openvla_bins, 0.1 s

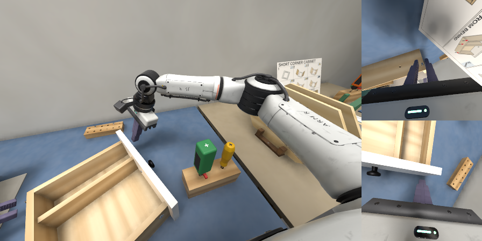R -192 74 508, -37 72 59, -66 -65 37, 0. L -462 242 325, 54 0 84, -68 -59 44, 22. Base. Camera 469, 0 -77 -64

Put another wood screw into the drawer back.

128 128 128 128 128 128 0 128 128 128 128 128 128 44 128 128 128
